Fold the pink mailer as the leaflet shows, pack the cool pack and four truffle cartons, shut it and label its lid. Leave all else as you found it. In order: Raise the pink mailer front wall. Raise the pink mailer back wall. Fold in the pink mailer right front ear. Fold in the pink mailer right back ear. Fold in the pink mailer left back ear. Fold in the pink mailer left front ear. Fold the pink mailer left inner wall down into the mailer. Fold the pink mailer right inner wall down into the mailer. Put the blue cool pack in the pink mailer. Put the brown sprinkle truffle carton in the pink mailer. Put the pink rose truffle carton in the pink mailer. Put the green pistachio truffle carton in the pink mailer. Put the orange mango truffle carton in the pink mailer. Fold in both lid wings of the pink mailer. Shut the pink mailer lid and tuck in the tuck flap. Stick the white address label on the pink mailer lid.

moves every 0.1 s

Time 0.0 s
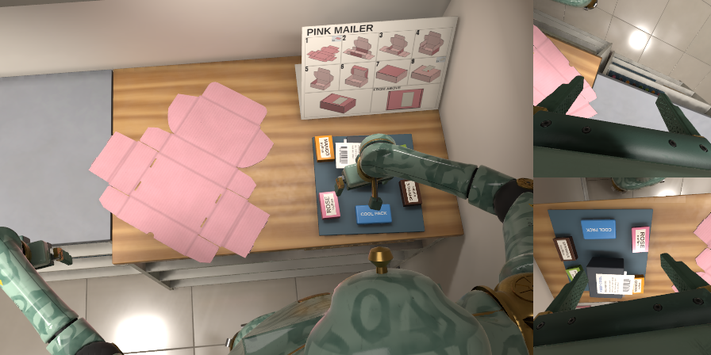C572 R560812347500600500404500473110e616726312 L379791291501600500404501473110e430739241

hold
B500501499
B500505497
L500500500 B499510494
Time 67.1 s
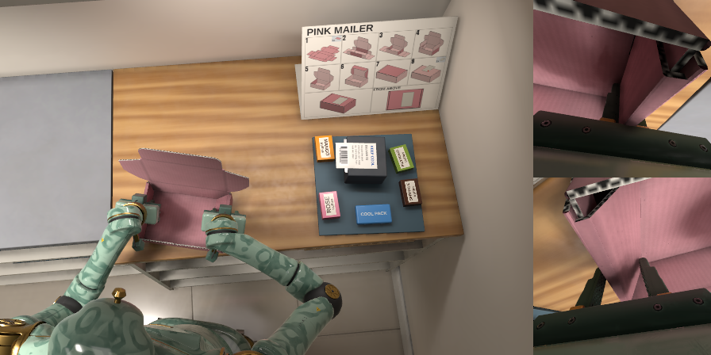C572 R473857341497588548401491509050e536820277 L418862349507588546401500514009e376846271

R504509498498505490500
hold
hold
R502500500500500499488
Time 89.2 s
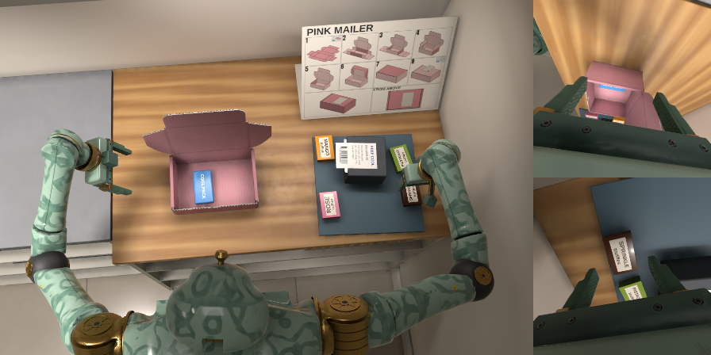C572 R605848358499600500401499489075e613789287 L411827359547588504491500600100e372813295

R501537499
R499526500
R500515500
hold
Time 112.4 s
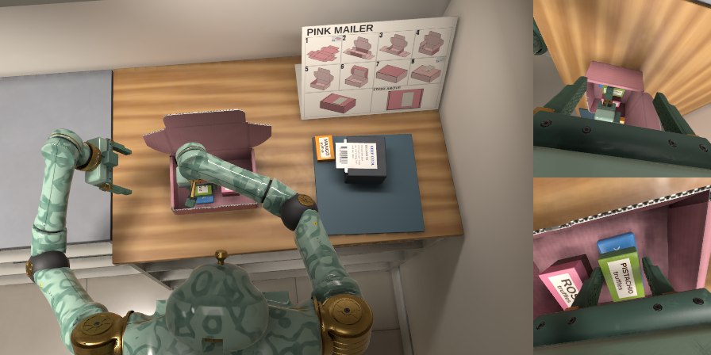C572 R456858360500600500400500490059e521807328 L411827360547588504491500600100e372813295

R500495500
R501487499
R501473499
R500458500
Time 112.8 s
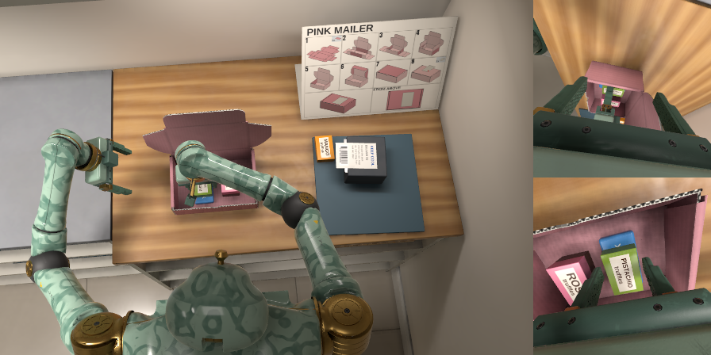C572 R456852360500600500401500490059e522805330 L411827360547588504491500600100e372813295

R505452501500500500505e505476511
R515458502e513479511
R530471505e527486510
R546486508e541495508
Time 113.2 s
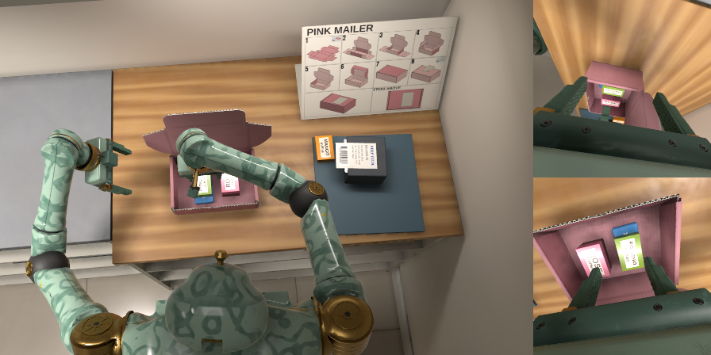C572 R462835361500600501401500490064e528796334 L411827360547588504491500600100e372813295

R557496510e551501504
R561500510e553503500
R562501510e552503496
R563501511499500499503e551503492
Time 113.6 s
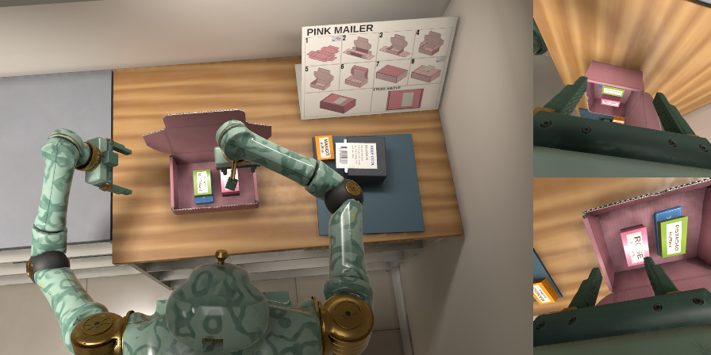C572 R486834365499600501401499490064e550797334 L411827360547588504491500600100e372813295

R564501511e548503489
R563501511499500499495e545502486
R561501512e541502485
R559501515e535502485
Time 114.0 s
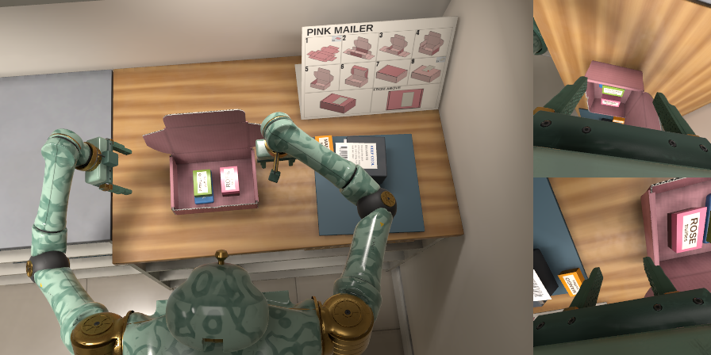C572 R509835370500600500401500490062e568799329 L411827360547588504491500600100e372813295

R554503523
R547504534
R543506542500500500508
R540506547
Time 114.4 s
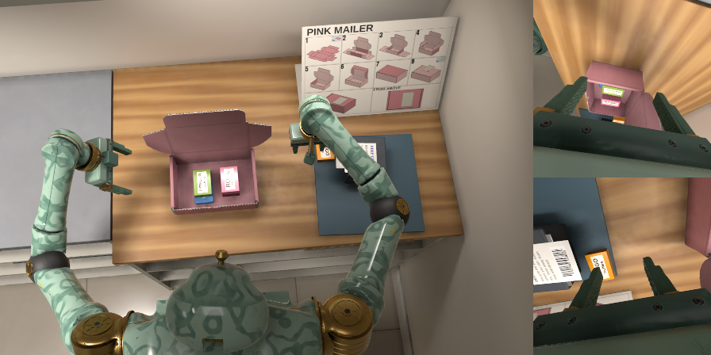C572 R532836384499600499401499490070e573799327 L411827360547588504491500600100e372813295

R534506541501500499505
R524504529
R514502517
R506500508
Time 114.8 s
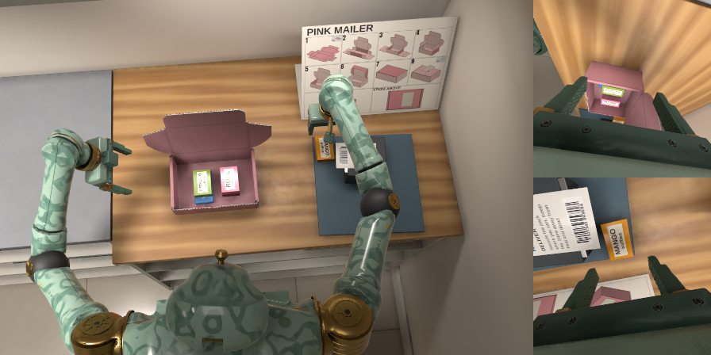C572 R543838397500600499401499490075e568797330 L411827360547588504491500600100e372813295

hold
hold
hold
hold
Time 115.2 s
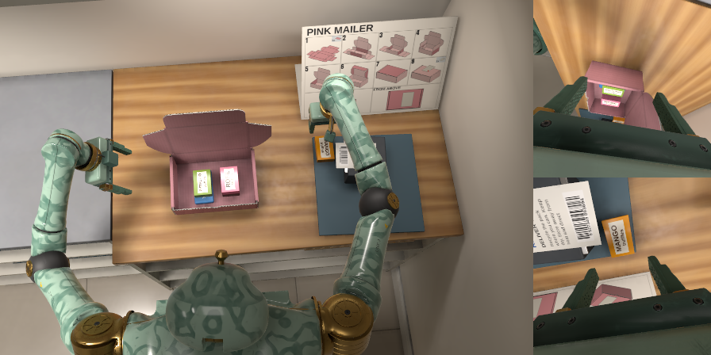C572 R543838397500600500401500490075e567797330 L411827360547588504491500600100e372813295

R500504499500501500500
R501512498500502500495
R501526497
R501537498500502500492
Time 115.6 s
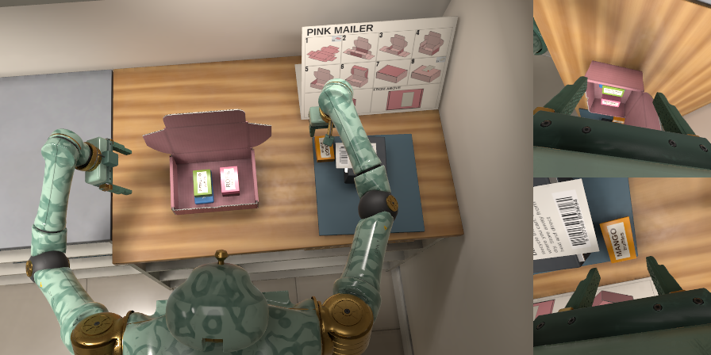C572 R544846397500600500400500492067e567800329 L411827360547588504491500600100e372813295

R501541499
R501537499
R500526499
R499514499
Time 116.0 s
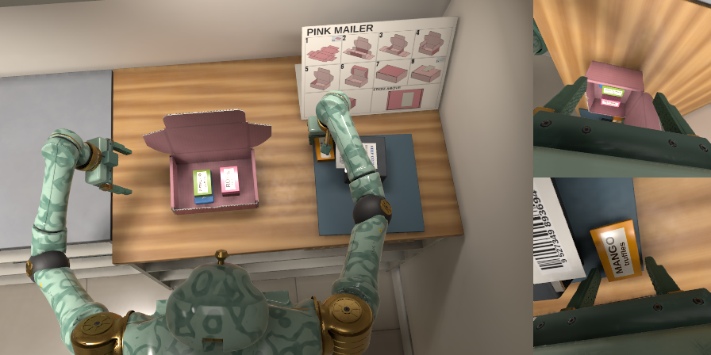C572 R544859397500600499400500493067e565805328 L411827360547588504491500600100e372813295

hold
R500501500
hold
R500499500500500500476
